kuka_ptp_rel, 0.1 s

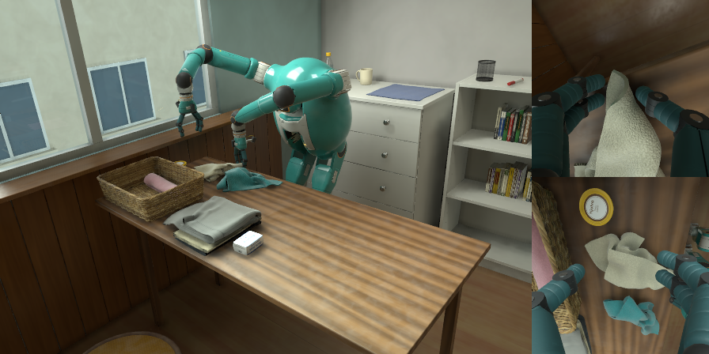R joints 129 62 -114 82 119 -73 -144, 572 -243 973, 1 0 -100, -100 0 -1, 78, tips 0 -48 145, 12 47 146, -12 47 146. L joints 111 18 -99 88 -88 64 158, 402 -95 778, 0 0 -100, 42 91 0, 33, tips 0 26 145, 12 -24 147, -12 -25 147. Torso joints 435. Base. Camera 1738 1329 1557, -66 -63 -40, -67 74 -6

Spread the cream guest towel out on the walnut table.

R: GRIP(77.9)
L: GRIP(23.9)
L: SET_thumb({thumb_x 0.0, thumb_y -1.6, thumb_z 0.0})
L: SET_index({index_x 0.0, index_y 1.9, index_z 0.0})
L: SET_middle({middle_x 0.0, middle_y 1.5, middle_z 0.0})
